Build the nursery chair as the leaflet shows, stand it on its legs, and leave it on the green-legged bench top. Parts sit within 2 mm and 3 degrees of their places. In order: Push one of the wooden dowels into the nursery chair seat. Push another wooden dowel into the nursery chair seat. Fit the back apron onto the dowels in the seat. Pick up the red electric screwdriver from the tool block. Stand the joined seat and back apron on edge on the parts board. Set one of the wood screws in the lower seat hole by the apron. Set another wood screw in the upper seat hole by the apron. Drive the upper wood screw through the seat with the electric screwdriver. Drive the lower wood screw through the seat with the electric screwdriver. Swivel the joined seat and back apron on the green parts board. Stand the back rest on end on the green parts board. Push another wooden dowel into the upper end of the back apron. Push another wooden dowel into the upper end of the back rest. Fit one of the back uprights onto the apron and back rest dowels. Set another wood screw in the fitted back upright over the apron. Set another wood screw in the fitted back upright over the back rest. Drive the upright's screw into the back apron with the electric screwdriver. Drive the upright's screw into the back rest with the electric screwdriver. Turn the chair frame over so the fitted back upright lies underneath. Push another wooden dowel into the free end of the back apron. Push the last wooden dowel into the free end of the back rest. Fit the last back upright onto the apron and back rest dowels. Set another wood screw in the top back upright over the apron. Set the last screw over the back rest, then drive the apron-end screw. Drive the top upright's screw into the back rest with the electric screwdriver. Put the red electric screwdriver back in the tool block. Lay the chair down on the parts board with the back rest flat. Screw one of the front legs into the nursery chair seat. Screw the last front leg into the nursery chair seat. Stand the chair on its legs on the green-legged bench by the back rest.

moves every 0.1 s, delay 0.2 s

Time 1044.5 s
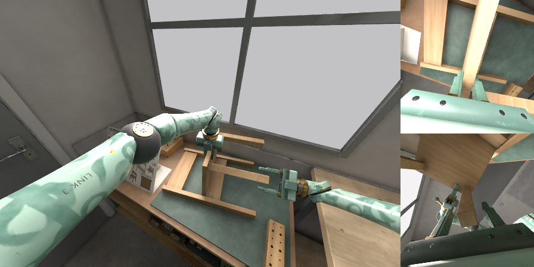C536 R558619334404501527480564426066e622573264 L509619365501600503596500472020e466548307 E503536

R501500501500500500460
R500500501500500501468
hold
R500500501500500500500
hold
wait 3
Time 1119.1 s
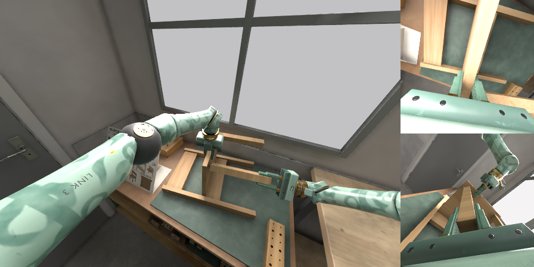C536 R558620333404500527514415551032e621564272 L509619365501600503596500472020e466548307 E503536

hold
R499499501523500493500e501501498
R499499501546500486500
R499500500557500483500
R499500500559500483500
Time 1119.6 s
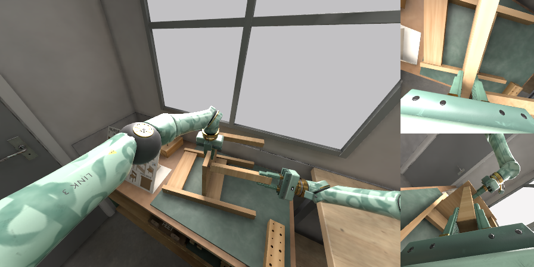C536 R558619333404501527508405531032e621564271 L509619365501600503596500472020e466548307 E503536

R499500500559500483500
R499499500558500483500e501507494
R499499500557500483500
R499499500555500484500
R499500500543500487500
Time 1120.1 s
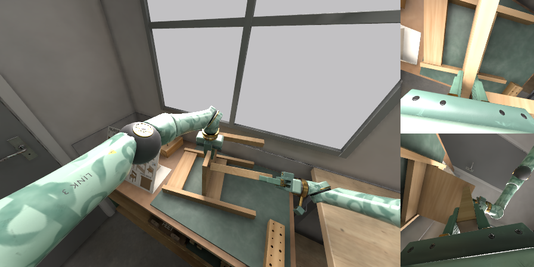C536 R558619333404501527481428434032e622569267 L509619365501600503596500472020e466548307 E503536

R499500500530500491500
R499500500522500494500
R499500500520500494500
R499499500521500494500
R499499500521500494500
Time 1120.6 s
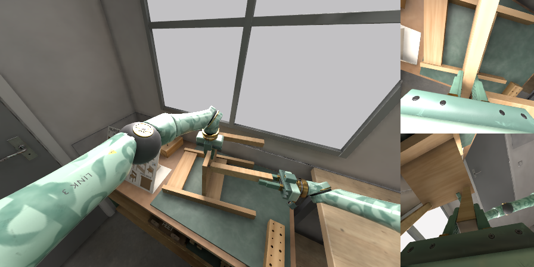C536 R558619333404501527473486405032e622572264 L509619365501600503596500472020e466548307 E503536

R499499500520499494500
R499499500520499494500
R499500499521500494500
R499500499521500494500
R499500499520499494500
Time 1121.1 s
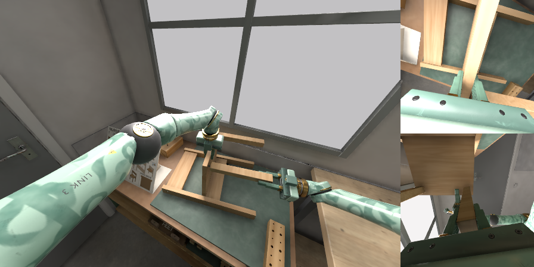C536 R558619333404501527474526407032e623573263 L509619364501600503596500472020e466548307 E503536

R499499500520499494500
R499500499520499494500e499500500
R499500499520499494500
R499500500520499494500
R499500500521499494500
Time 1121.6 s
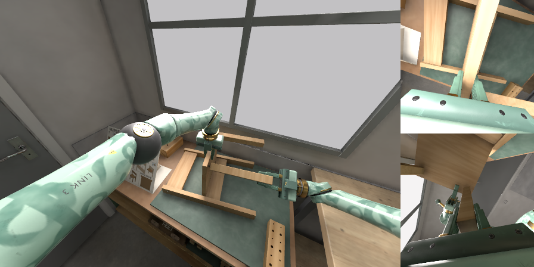C536 R558619333404501527479560423032e622575261 L509619365501600503596500472020e466548307 E503536

R499499499521499493500
R499499499520499494500
R499500499520499494500
R499500499520499494500
R499499499521499493500
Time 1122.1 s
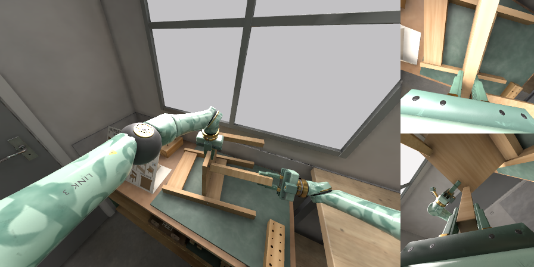C536 R558619333404501527487586451032e622577260 L509619365501600503596500472020e466548307 E503536

R499500499521499493500
R499500499520499494500
R499500500520499494500
R499500499520499494500
R499500499520499494500
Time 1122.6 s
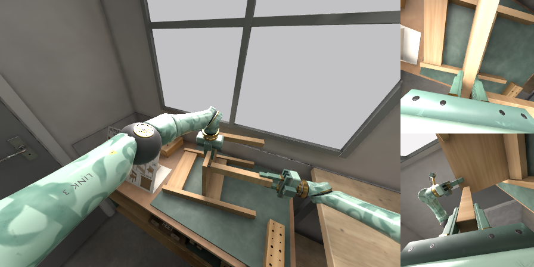C536 R558619333404501528497599487032e622579259 L509619365501600503596500472020e466548307 E503536

R499500499520499493500
R499500499520499493500
R499500500520499493500e500500501
R499500500521499493500
R499500500528499491500
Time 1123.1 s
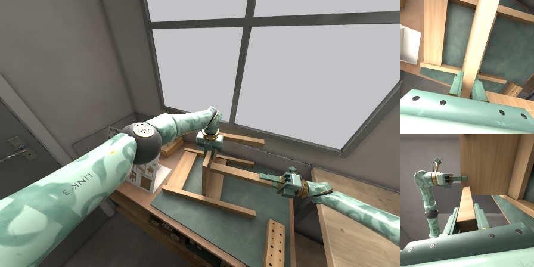C536 R558619333404501528508597524032e621580258 L509619365501600503596500472020e466548307 E503536

R499500499535499489500
R499500499539499487500
R499500499538499488500
R500500499524499492500
R501500499509499497500
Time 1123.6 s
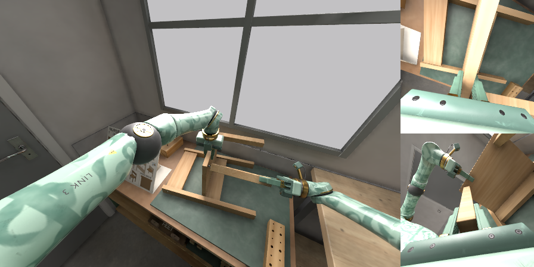C536 R558619333404501528522564573032e621582256 L509619365501600503596500472020e466548307 E503536

R503499499
R504500499
hold
hold
hold
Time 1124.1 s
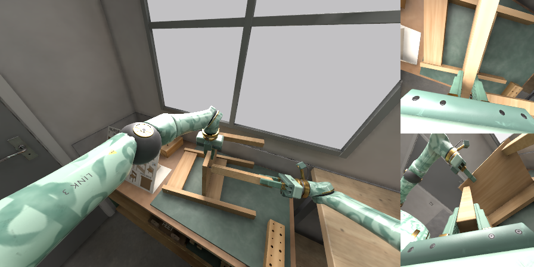C536 R559620333404502527524552582032e621583256 L509619365501600503596500472020e466548307 E503536

R500497501498500501500
R501496502496499501500
R501495503496499501500
R501495503496499501500
hold
hold
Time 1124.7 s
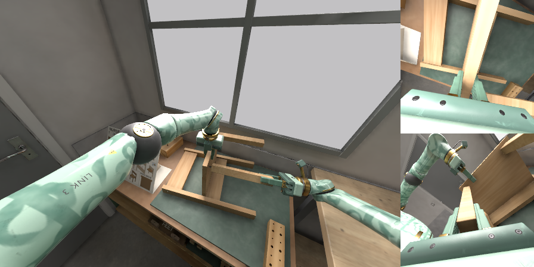C536 R559618334403503526523556579032e621582256 L509619365501600503596500472020e466548307 E503536

hold
R498500501
R497501501
R496501501
R496500501
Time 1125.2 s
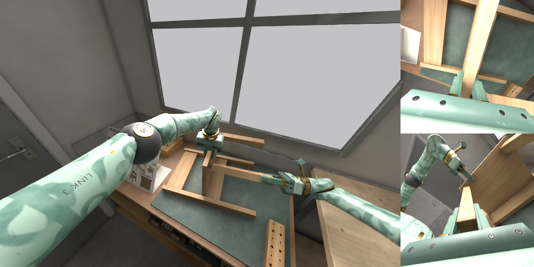C536 R559618334403503525523557579032e621582257 L509619365501600503596500472020e466548307 E503536

R495499501
R495499501
R494499501
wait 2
R498499500
R502499499
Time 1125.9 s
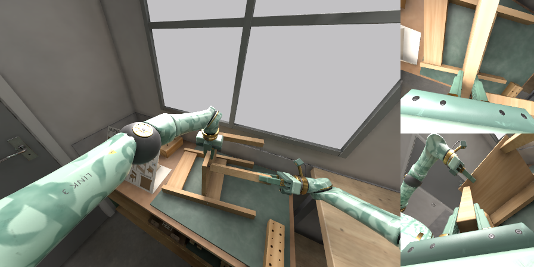C536 R558618335403503526523557579032e620582258 L509619365501600503596500472020e466548307 E503536

R503499499502500500500
R504499499506500499500
R503499499512500498500
R501499498518500496500e502499499
R499499498524500494500
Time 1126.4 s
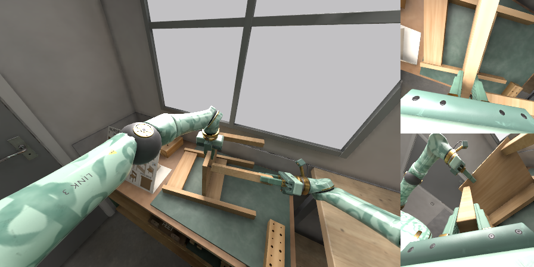C536 R559618334403503526523552582032e621582257 L509619365501600503596500472020e466548307 E503536

R499498498528500492500
R499498498528500492500
R500499498527500493500
R500499499522500494500
R499499499516500496500
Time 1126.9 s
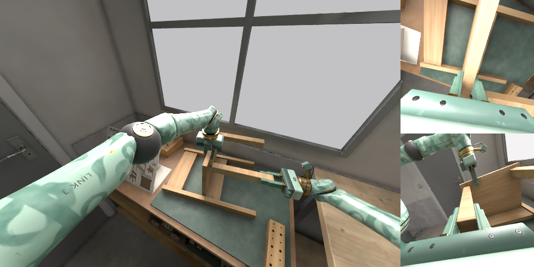C536 R559618333404504527527508596032e621582255 L509618364501600503596500472020e466547307 E503536

R499499500509500498500
hold
R500499500
hold
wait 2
R499499499
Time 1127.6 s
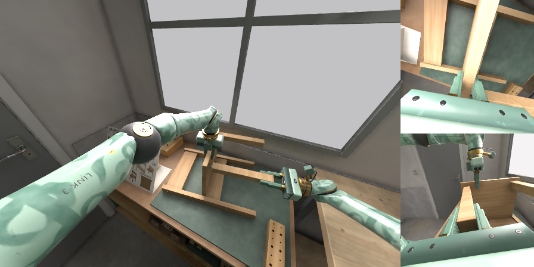C536 R559618333404504527527487596032e621583254 L509618364501600503596500472020e466547307 E503536

R499498499
hold
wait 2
R498499500
R497499501
R496499502
